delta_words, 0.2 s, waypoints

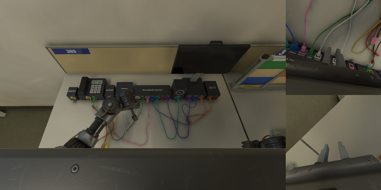R 530 754 80, -1 100 0, -91 -1 42, 30. L -77 745 335, -3 97 23, -98 1 -18, 16. Base. Head 0 60. Camera 829, 0 87 50, 100 0 0

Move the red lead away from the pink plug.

R right 0 L left 59 down 1 near 26 tipnear 6 ccw 6 B500500500 E500499
